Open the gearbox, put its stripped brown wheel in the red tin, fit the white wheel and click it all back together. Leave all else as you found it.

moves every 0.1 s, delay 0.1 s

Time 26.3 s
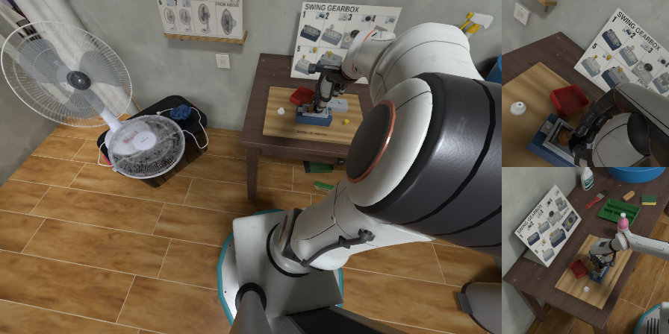C559 R569622394500600499514501599016t522548675i533585677m509585677r486557593l470556584e536528268

Rt500499500i500499500m499500500r500500501l500500501
Rt501507498i499496499m500496499r500500497l500500498
Rt500501500i500501500m500500501r500499500l501500500
Rt500497502m501503501r500500501l500500501
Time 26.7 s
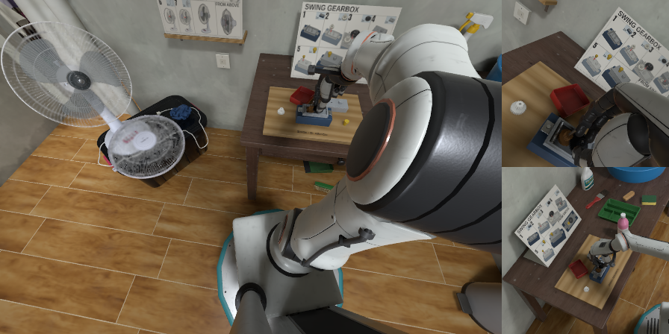C559 R569623395500600500515500599012t522551674i533583677m509584676r486557592l470556583e536528269

Ri501502501m500501501
Rt500501501i500497500m500496500
Rt500506500i500496500
Rt500506500i500496500m500495500
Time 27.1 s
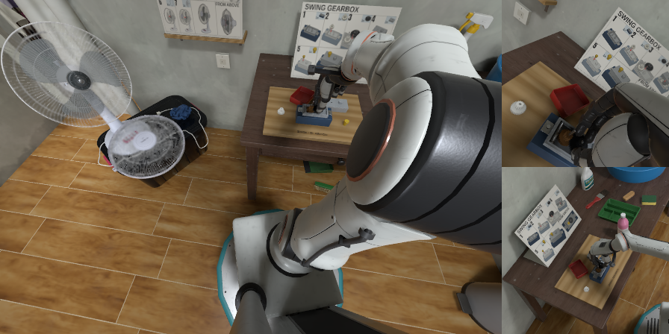C559 R569623395500600500515500599016t522547677i533585678m509583678r486557594l469556585e536528269

Rt500505500i500496500m500499500
Rt500505500i500496500m500501500
R500500499500501500500t500505500i500496500
Rt499500500i500496500
